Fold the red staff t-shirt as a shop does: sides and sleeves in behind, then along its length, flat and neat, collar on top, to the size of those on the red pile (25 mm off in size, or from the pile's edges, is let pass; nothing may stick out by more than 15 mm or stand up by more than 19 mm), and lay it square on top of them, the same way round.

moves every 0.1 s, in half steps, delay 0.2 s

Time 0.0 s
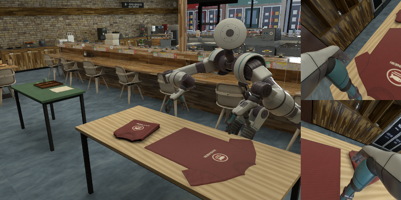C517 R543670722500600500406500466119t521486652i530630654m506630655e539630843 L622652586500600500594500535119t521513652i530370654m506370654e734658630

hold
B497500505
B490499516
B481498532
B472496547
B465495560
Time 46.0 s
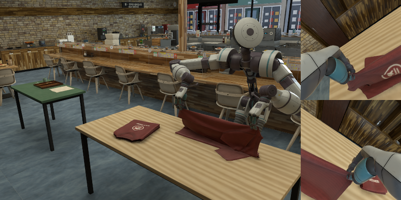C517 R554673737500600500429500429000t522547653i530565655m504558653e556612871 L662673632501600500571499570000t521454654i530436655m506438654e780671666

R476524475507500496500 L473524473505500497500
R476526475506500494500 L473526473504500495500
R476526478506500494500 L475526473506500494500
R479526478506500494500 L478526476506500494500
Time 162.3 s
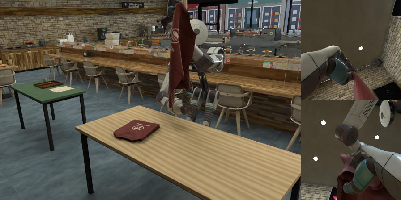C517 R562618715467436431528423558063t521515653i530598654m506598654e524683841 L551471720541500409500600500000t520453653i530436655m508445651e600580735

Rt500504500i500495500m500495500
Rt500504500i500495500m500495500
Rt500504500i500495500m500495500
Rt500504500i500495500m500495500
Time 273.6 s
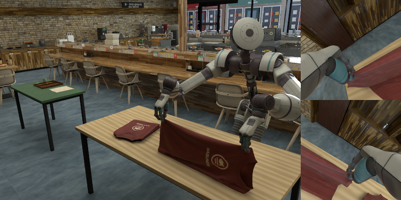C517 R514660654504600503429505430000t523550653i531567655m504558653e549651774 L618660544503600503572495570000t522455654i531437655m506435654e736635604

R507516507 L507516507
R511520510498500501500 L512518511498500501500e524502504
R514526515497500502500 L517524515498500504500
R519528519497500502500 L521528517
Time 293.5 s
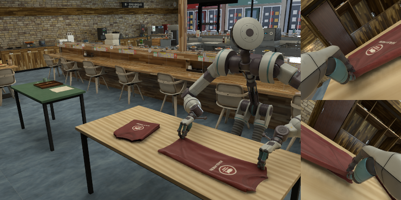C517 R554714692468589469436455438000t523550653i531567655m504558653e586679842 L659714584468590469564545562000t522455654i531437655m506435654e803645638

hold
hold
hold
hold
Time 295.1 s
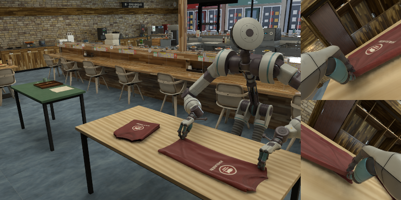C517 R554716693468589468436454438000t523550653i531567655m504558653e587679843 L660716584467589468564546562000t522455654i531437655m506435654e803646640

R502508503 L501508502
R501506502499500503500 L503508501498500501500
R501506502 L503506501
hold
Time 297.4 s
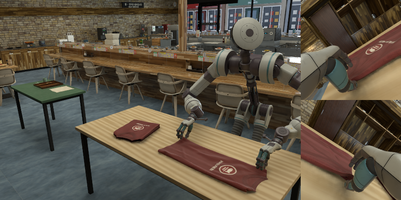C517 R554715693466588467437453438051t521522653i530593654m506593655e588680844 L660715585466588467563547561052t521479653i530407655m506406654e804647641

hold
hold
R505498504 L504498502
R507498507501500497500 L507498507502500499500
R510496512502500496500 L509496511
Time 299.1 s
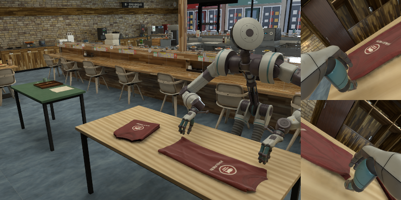C517 R560706699477595477432467434051t521522653i530593654m506593655e580673844 L666706590477595478568532566051t521478653i530407655m506406654e806626632

R500496500
hold
L502500499
hold
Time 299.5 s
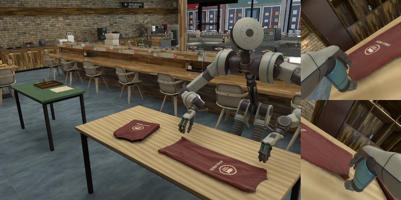C517 R560705699478595478432469434051t521522653i530593654m506593655e579672844 L666705590477595478568531566051t521478653i530407655m506406654e806626631

B500496500
B501489500
B502482500
B503476499
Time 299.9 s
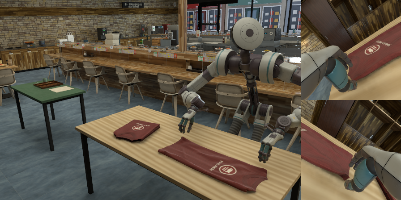C517 R559705700478595478432469434051t521522653i530593654m506593655e578672845 L665705591477595479568531566051t521478653i530407655m506406654e804625632

B503471499
B503467499
B503466499
B503467499
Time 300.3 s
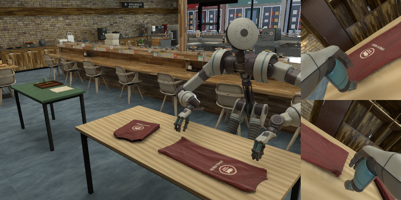C517 R549705708478595478432469434051t521522653i530593654m506593655e569672853 L655705599477595479568531566051t521478653i530407655m506406654e795625640

B503470499
B503475500
B502481500
B501488500
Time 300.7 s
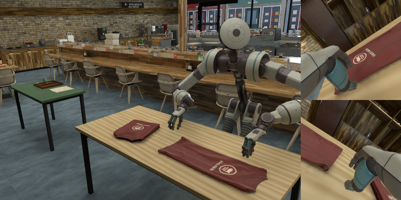C517 R538705717478595478431469434051t521522653i530593654m506593655e559672862 L643705608478595478568531566051t521478653i530407655m506406654e784625648

hold
hold
hold
hold
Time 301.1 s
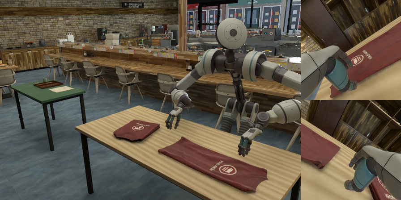C517 R537705719478595478431469434051t521522653i530593654m506593655e557672864 L642705609477595478568531566051t521478653i530407655m506406654e782625650

hold
hold
R499498496500498500500 L493498504500502500500
R501494490502494499500 L489496509502506499500
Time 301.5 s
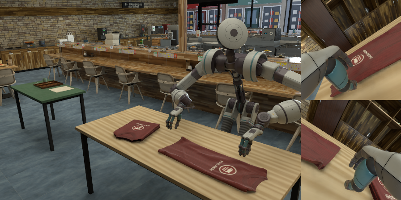C517 R537705719478595478431469434051t521522653i530593654m506593655e557672863 L642705609477595478568531566051t521478653i530407655m506406654e782625650

R499492484502490499500 L481492515501508497500
R495492482502488499500 L474488519501512497500
R495490477503486498500 L466486525502514496500
R496486472503482498500 L461484528502518496500
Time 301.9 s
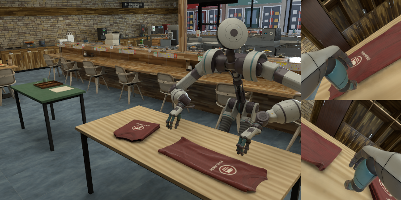C517 R537703715480595478436470429051t521522653i530593654m506593655e554671862 L638703613478596481574529561051t521478653i530407655m506406654e781627649

R496484464503478498500 L455482534504520495500
R495484460505476497500 L450480537504524495500
R496484457505476497500 L447480539504524495500
R493484457505476497500 L449484538503524493500
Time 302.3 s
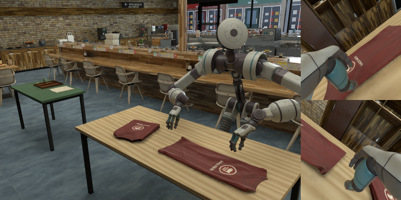C517 R536701708484596479446473420051t521522653i530593654m506593655e547667856 L629700619479597485582526551051t521478653i530407655m506406654e775630646

R496486457505474497500 L450484537505524492500
R496488457503474498500 L450486537506526494500
R496490457503476498500 L452488536504524495500
R495490456505476497500 L454490535504524495500
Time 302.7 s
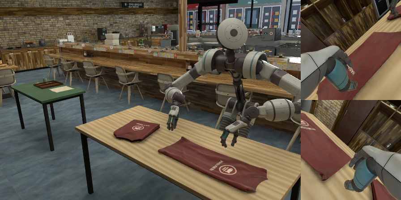C517 R536698698490597480464478410051t521522653i530593654m506593655e540664848 L617697629483598492592519534051t521478653i530407655m506406654e767636642

R497492454505474497500 L454492532504524495500
R497492454504474495500 L455496529504524495500
R498494456504476495500 L456498531504524495500e449516481
R497496454505476497500e474480450 L459498532501526494500
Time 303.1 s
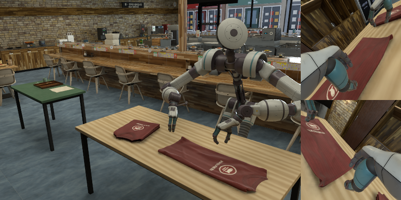C517 R535696690494598482479482404051t521522653i530593654m506593655e535660838 L608695635485599496597515519051t521478653i530407655m506406654e757641638

R498498453505476497500 L459498532499526496500
R498496453503474498500 L459500532501524497500
R499500455504474499500 L459502529501524497500
R498498453504476499500 L462502530501526497500
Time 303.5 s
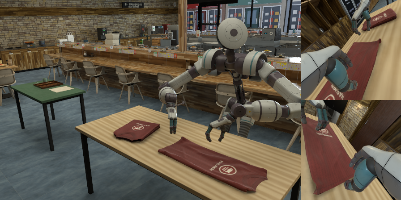C517 R535695679499599486499486401051t521522653i530593654m506593655e530657827 L598695643489599499599511499051t521478653i530407655m506406654e746645635

R498502453503476501500 L462502530499526498500
R500502452503476501500 L462504530499524498500
R501504454504476502500 L461506528499524496500
R500506452504476502500 L461506528499524496500
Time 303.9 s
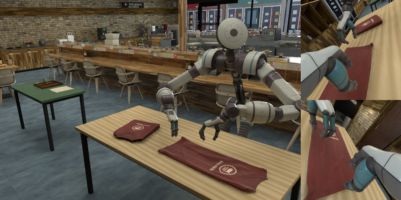C517 R535696670501599489514489402051t521522653i530593654m506593655e528655814 L591696649491600500598509482051t521478653i530407655m506406654e735648633

R500508452504474502500 L463506527498524497500
R502508451503474501500 L465508527499524498500
R502510451504476502500 L466508525501526497500
R502512451504476502500 L466510525499526496500
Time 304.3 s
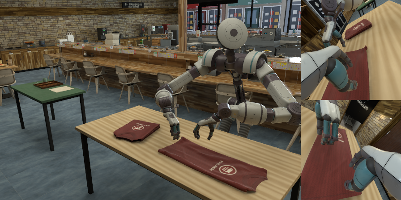C517 R535697660501600492533492406051t521522653i530593654m506593655e527654800 L583697655493600500593506465051t521478653i530407655m506406654e723652632

R501512450506476501500 L466510525499524496500
R501514450506476501500 L469514525499524496500
R501514450504476502500 L468514524499524498500e446504497
R502516451504476502500 L469516522499524498500e447504499
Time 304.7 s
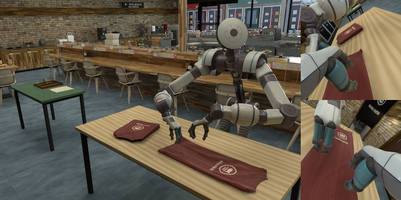C517 R535700650502600496550496413051t521522653i530593654m506593655e530653784 L576700660497600501585503448051t521478653i530407655m506406654e711654632

R502514456504478502500 L472514519499522498500
R503512460502480503500 L478514517499520496500
R503512467501484502500 L481512515501516497500
R501512473503488501500 L486510512499514498500
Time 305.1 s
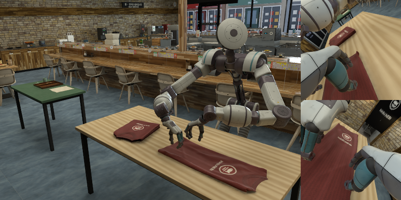C517 R535703640501600499564498423051t521522653i530593654m506593655e534651769 L571703664499600500575501434051t521478653i530407655m506406654e700655632

R500508478501492502500 L491508508499510498500
R503504486501494502500 L493506504499506498500
R501504494 L495504503
hold
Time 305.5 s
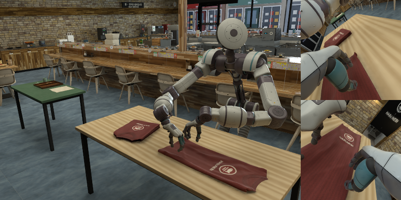C517 R536705635500600500569500428051t521522653i530593654m506593655e536650761 L568705666501600500570500429051t521478653i530407655m506406654e695656633

R500500500
hold
hold
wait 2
R502500499
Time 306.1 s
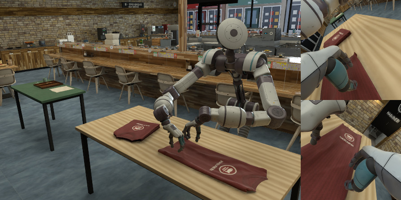C517 R536705635500600500569500428051t521522653i530593654m506593655e537650760 L568705666501600500570499429051t521478653i530407655m506406654e695656633

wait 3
R500502500 L500502500
R500506500 L500506500
R500510500 L500510500
R501514502e500498500 L500512500
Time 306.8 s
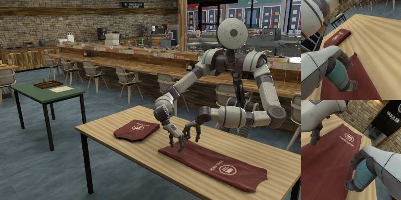C517 R536706635500600500569500428051t521522653i530593654m506593655e537650760 L568706666501600500570499429051t521478653i530407655m506406654e695656633

R501516502 L501516502
R501518502 L501518502
R502522503 L503522501
R501520502 L502520499
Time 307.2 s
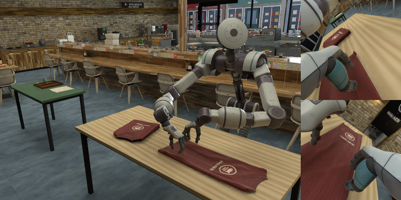C517 R536709635500600500569500428051t521522653i530593654m506593655e537650760 L568709667501600500570499428051t521478653i530407655m506406654e695657634

R500518500 L500520500
R503520501 L498520501
R501520502 L500520500
R500520500 L500520500
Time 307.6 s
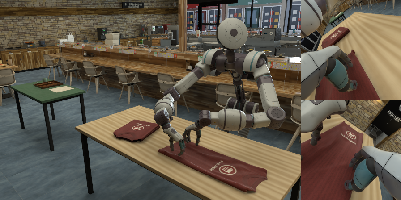C517 R537713636500600500569500428051t521522653i530593654m506593655e538652760 L568713667501600500570499429051t521478653i530407655m506406654e695659635

R500520500 L501520502
R501520502 L501520502
R499518503 L500518500
R500514500 L500514500
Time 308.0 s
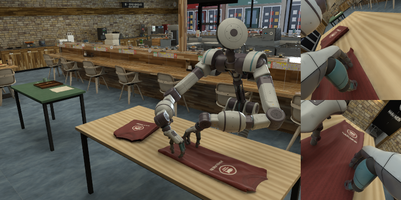C517 R537718636500600500569500428051t521522653i530593654m506593655e540654760 L568718667501600500570499429051t521478653i530407655m506406654e695661636

R499510498 L500510500
R500508500 L500508500
R500506500t500501500 Lm500501500
hold
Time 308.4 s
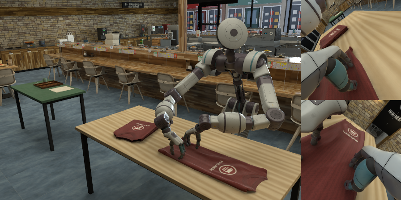C517 R537720636500600500569500428051t521522653i530593654m506593655e540654760 L568719667500600500570500429051t521478653i530407655m506406654e695661637

Lt500499500
hold
Rt500502500i500499500m500498500 Li500502500m500501500
Rt500505500i500496500m500495500 Lt500495500i500505500m500504500
R500506500 L499506498
Rt500505500i500496500m500495500 Li500505500m500504500
Rt500504500i500496500m500495500 Lt500496500i500505500m500504500
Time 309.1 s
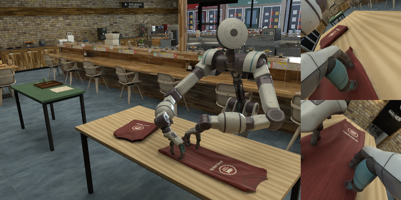C517 R537720636500600500569500428046t521524653i530591654m506591654e541655760 L568720667500600500570500429046t521476653i530409655m506409654e695662637

Rt500504500i500496500m500495500 Lt500496500i500505500m500504500
Rt500505500i500496500m500495500 Lt500496500i500505500m500504500
R497508499t500505500i500496500m500495500 Lt500496500i500505500m500504500
Rt500505500i500496500m500495500 Lt500495500i500505500m500504500
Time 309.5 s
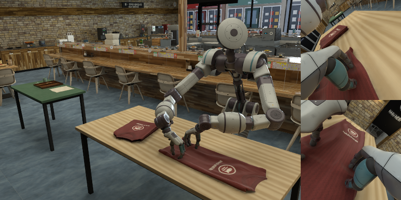C517 R537720636500600500569500428038t521527653i530586654m506586655e540655760 L568719667500600500570500429039t521473653i530414655m506414654e695662637

Rt500506500i500496500m500495500 Lt500495500i500506500m500504500
Rt500506500i500495500m500495500 Lt500495500i500506500m500504501
Rt500506500i500495500m500495500 Lt500495500i500506500m500504501
Rt500507500i500495500m500494500 Lt500495500i500507500m500505500
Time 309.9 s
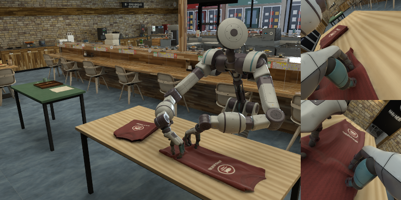C517 R537719636500600500569500428027t521533654i530581655m506580655e541654760 L568719667500600500570500429028t521468653i530420655m506419654e695662637

Rt500507500i500495500m500494500 Lt500495500i500507500m500506500
Rt500508499i500495500m500494499 Lt500494500i500507500m500506500
Rt500508499i500495500m500494499 Lt500494500i500508499m500505500
Rt500508499i500494500m500494500 Lt500494500i500508499m500506500
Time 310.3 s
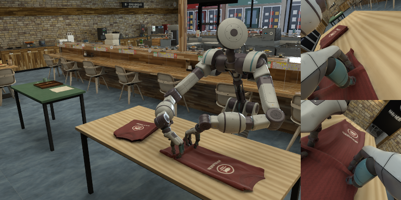C517 R537719636500600500569500428017t521538654i530576655m506575655e541654760 L568719667500600500570500429018t521464654i530426655m506425655e695662637

Ri500494500m500495500 Lt500493499i500508499m500506499
Rt500504499i500493499m500494499 Lt500494499i500507499m500506499
Rt500501499i500492499m500498499 Lt500497499i500506499m500506500
Ri500492499 Li500502499
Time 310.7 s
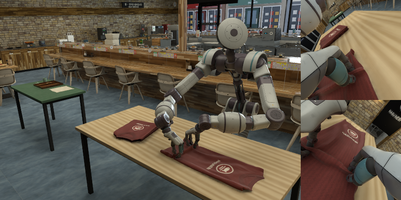C517 R537719636500600500569500428007t521543654i530570655m506570655e541654760 L568719667500600500570500429007t521460654i530433655m506432654e695662637

R498508501t500503499i500497499m500498499 Lm500506500
Rt502516495i500490495m500494497 Lt501488497i500507498m500503498
Rt503530489i499482491m501490495 Lt502475492i499516494m500506496
Rt505538484i499476488m501487494 Lt504462485i498524489m501510493
